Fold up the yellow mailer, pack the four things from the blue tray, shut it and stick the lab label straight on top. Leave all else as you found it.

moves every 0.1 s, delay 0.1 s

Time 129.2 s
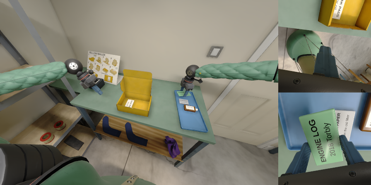C541 R591632393500600500512500401057e659529297 L435603363552584487582446480000e312554286 E517541

R450491455499466500500e495496505
R451491456499466500500e492495508
R451491455499466501500e491495509
R449490454500466501500e489495511
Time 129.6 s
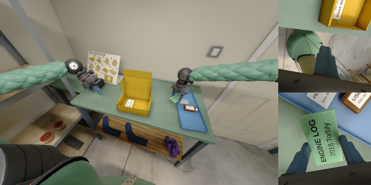C541 R569628374501600500560500420057e658525297 L436603363552584487582446480000e312554286 E517541

R450490457500467500500e484495516
R448491457499467500500e479495521
R445492465499471500500e472496527
R440494477500477501500e461500535
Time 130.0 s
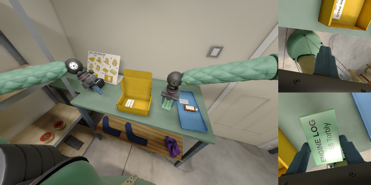C541 R547624356500600500591500458057e653521303 L436603363552584487582446480000e312554286 E517541

R437496491500486501500e453503540
R437498504500494500500e449504541
R437499513e442507541
R438501518500499501500e443509537
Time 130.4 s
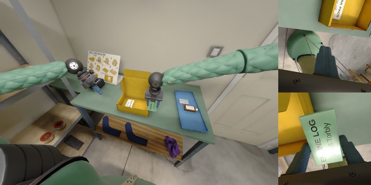C541 R519623354501600500597499476057e634520318 L436603363552584487582446480000e313554286 E517541

R449507526
R467518537
R486533533
R497551516e481538514
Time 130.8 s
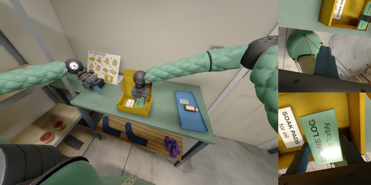C541 R500630368500600499597500477057e614526331 L437603363552584487582446480000e314554286 E517541

R502550503e486534510
R502531498e491523506
R502513498
hold
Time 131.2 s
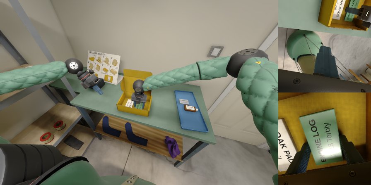C541 R499647370500600500597500476057e608537335 L436603363552584487582446480000e313554286 E517541

hold
hold
hold
R501499499500500500510
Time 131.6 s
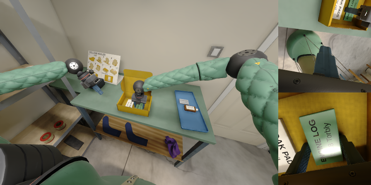C541 R499648370500600500597500476057e609538335 L436603363552584487582446480000e313554286 E517541

R501499499500500500509
hold
hold
R501484499
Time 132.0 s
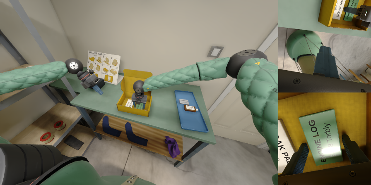C541 R500648370500600500597500476066e609538335 L436603363552584487582446480000e313554286 E517541

R501459498
R505446491 L501498498
R513448477e515469488
R528463471e528475482
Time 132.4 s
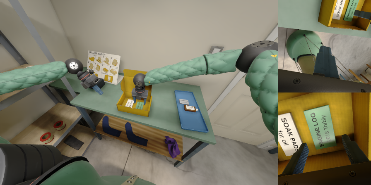C541 R501631367500600500597500476066e612530332 L436603363552584487582446480000e313554286 E517541

R544480475e539487477
R557492480499501500500e548496472
R561497485499502500500e547500470
R561499491500507500500e545501468
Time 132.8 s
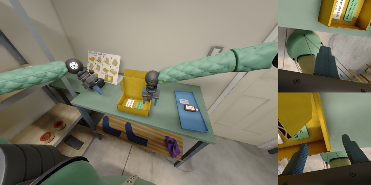C541 R521623358500600500597500475066e630521322 L437603363552584487582446480000e313554287 E517541

R559501498500514499500e541504469
R558503507499522499500e534504472
R554505517500529500500
R551506523500534500500
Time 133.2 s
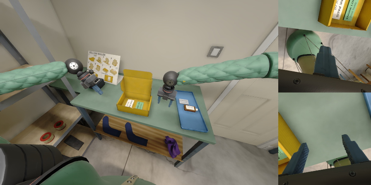C541 R546624359500600500587500451066e649521306 L436603363552584487582446480000e312554286 E517541

R549506525500536500500
R548506525500537499500e513507488
R546506524500535499500e509504491
R546506525500536500500e508505492
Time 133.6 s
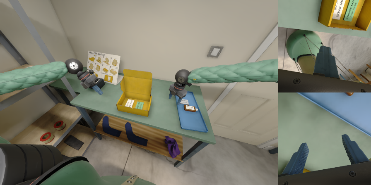C541 R568628370500600500548500412066e658524297 L436603363552584487582446480000e312554286 E517541

R545506524500535500500
R546506525501535499500
R546506525501535499500
R536504518500527500500
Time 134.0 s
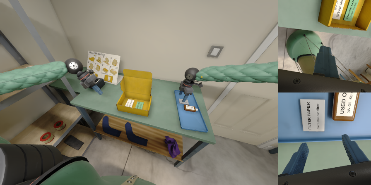C541 R588631382500600500496500400066e663526292 L436603363552584487582446480000e312554286 E517541

R518502508500513500500
hold
R499498499501500499500
hold
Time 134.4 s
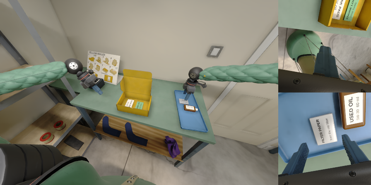C541 R595632385500600500478500403066e664528291 L435603363552584487582446480000e312554286 E517541

hold
R495522500e492511513
R490543501e487523522
R492539500e489524519
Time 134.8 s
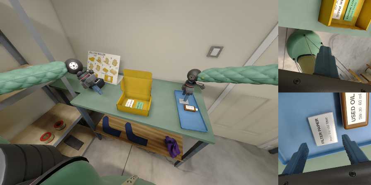C541 R593639386500600500478500403066e663529293 L436603363552584487582446480000e312554287 E517541

R498520499e494514510
R500507498e496507506
hold
hold
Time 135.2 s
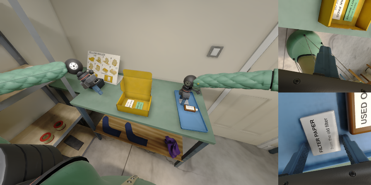C541 R591648386500600500478500403066e661535296 L436603363552584487582446480000e312554286 E517541

R501499499
R501500500500500500495
hold
R500498499500500501495
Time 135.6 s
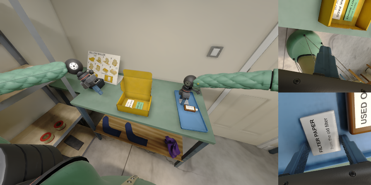C541 R592648386500600500478500403061e661535297 L436603363552584487582446480000e312554286 E517541

R500498498500500501495
R501498498500500500495
R501498499500500500495
hold
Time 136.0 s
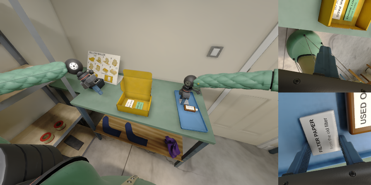C541 R592648386500600500478500403055e661535296 L436603363552584487582446480000e312554286 E517541

hold
R500495498500499500495
R496474495500496500500
R490454491501491500500
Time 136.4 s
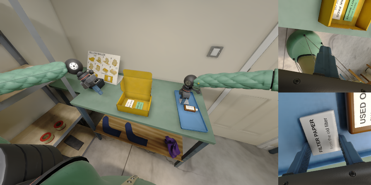C541 R591646386500600499479499402054e661535296 L436603363552584487582446480000e312554286 E517541

R477459481501480500500e497481499
R465476470500470500500e493488505
R459486467499465500500e491494509
R459490467499465500500e491497510
